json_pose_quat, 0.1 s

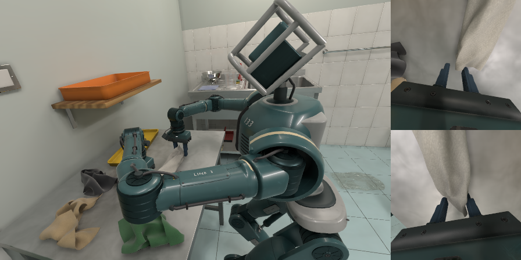R 449 -127 838, 0 1 -100, 99 -15 0, 40. L 519 132 860, 9 -1 -100, -98 15 -9, 30. Base. Camera 121 606 1330, 28 -86 -42, -96 -26 -10
{"right": {"position": [0.449, -0.127, 0.838], "rotation": [0.002, -0.759, -0.650, -0.005], "gripper": 0.040}, "left": {"position": [0.519, 0.132, 0.860], "rotation": [0.031, -0.653, 0.756, -0.035], "gripper": 0.030}, "base": [0.000, 0.000, 0.000]}

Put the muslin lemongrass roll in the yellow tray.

{"right": {"position": [0.449, -0.127, 0.857], "gripper": 0.080}, "left": {"position": [0.520, 0.133, 0.878], "rotation": [0.025, -0.653, 0.757, -0.029], "gripper": 0.070}}
